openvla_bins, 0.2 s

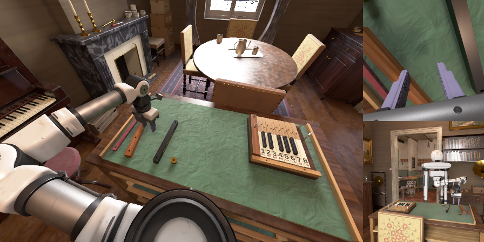R -155 28 633, 0 68 74, 86 37 -34, 45. Base. Head -1 47. Camera 573, 0 -68 -74

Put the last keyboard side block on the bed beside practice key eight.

98 128 129 128 97 96 105 128 128 128 128 128
